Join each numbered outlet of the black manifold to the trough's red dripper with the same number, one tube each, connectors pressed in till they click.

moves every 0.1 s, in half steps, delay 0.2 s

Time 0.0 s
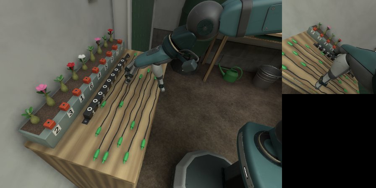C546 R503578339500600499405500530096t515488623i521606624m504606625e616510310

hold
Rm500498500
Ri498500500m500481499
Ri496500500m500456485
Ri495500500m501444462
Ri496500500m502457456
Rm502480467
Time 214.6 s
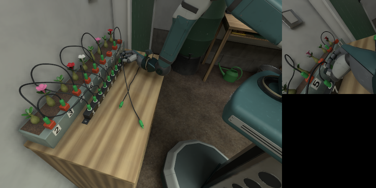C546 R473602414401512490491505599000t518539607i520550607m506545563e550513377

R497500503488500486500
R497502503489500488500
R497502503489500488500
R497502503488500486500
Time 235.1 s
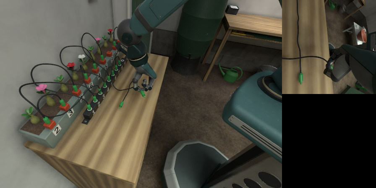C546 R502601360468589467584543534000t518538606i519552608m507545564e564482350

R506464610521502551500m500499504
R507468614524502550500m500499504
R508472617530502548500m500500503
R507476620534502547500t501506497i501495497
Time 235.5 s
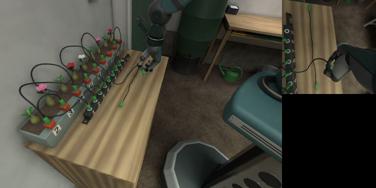C546 R502592383436574478564566539000t518538607i519552608m507544567e579474354

R507480622540502544500i501494497
R508482624543502541500t501507496i501494496
R508486624546502536500i501493496m500500499
R506490626549502533500t501508496
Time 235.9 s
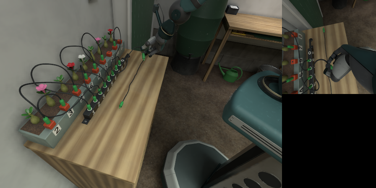C546 R502587408415553495541572556000t518538607i520552608m507544569e583474360

R506492626553502532500i501492495
R501492623557502529500t500509495m500500499
R479494608560500528500i501491495m500500499
R450498590562496528500t501507497i501494497
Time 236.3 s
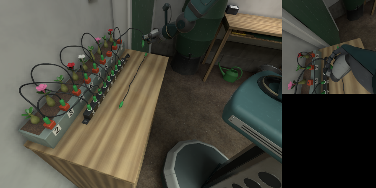C546 R502583434405530511527555579000t518538607i520552608m507544568e579481372

R420506567562490526500t500504498i501496498
R398510547561490524500m500500502
R399516533553490522500
R410524526539492517500m500500502
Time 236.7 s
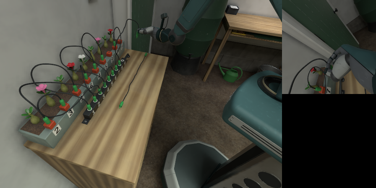C546 R490581451401506514515520597000t518538607i520552608m507544567e565501386

R429530520521494509500
R448530513507496504500m500500501
R470522505
Rt500506497
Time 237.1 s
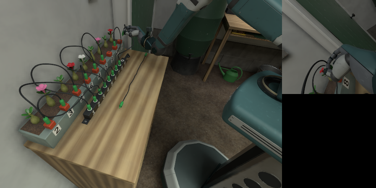C546 R473585456401494509509497600000t518537607i519552608m507544569e556519390

Ri501495497m500500499
Rt501507496i501494496m500500497
hold
Rt501508496i501493496m500500497
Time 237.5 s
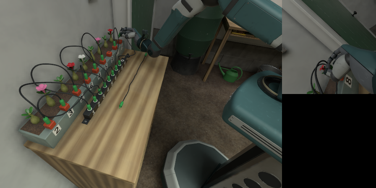C546 R470586456401493509509497600000t518538607i520552608m507544569e556520390

Rm500500497
Rt500508496m500500497
Rm500501498
Rm500501498
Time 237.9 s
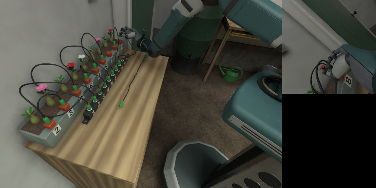C546 R470587456401493509509497600000t519538607i521552608m507544565e556520390

hold
hold
hold
hold
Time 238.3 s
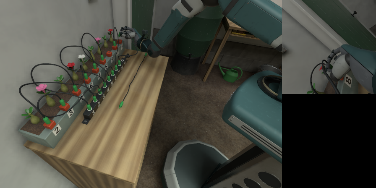C546 R470587456401493509509497600000t519538607i521552608m507545563e556520390

hold
hold
R498498500497500495500
R498498500495500489500
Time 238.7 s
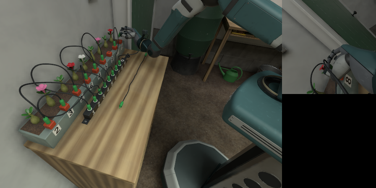C546 R470587456401493509509497600000t519538607i521552608m507545563e556520390

R498496500492500485500
R498496500492500485500
R496498501492500485500
R498500500494500485500
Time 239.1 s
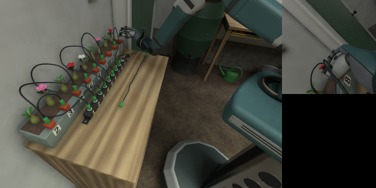C546 R470586456400501509509501600000t519538607i521552608m507545563e557516389

R498500500494500485500
R498500500492500485500
R496500501492500485500
R496500501492498485500
